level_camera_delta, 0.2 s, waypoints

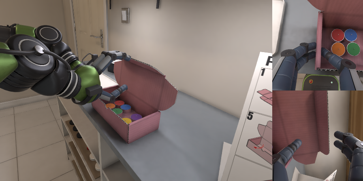R -30 143 417, 69 -3 72, -3 -100 -2, 72, tips 0 -45 145, 12 44 147, -12 44 147. L -125 265 528, 46 82 34, 59 -1 -80, 4, tips 0 11 145, 12 -9 146, -12 -9 146. Base. Camera 313, 2 42 91, 100 -5 0

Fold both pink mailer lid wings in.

R498500498500500500501t500500500i500500500m500500500 L500500500500500500496t500479489i500516492m500516493 B500500500
